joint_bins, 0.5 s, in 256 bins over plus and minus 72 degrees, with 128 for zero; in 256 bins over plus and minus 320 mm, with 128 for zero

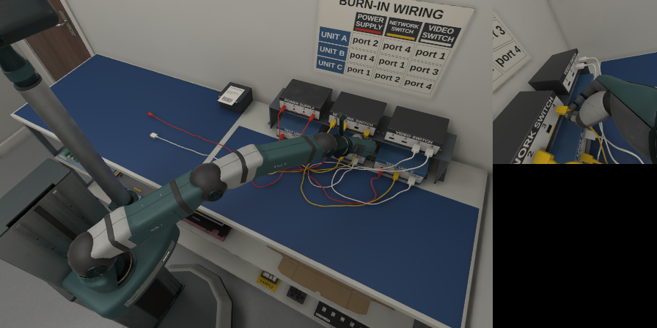R joints -56 71 35 16 82, 528 754 1016, -14 86 -50, 97 3 -22, 0, tips 15 39 123, 16 56 125, 6 44 72. Torso joints 632. Base. Camera 607 -26 1819, -38 49 -78, 86 50 -10

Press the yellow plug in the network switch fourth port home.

128 131 123 131 128 0 128 128 128 128 128 128 128 128 126 128 128 128 128
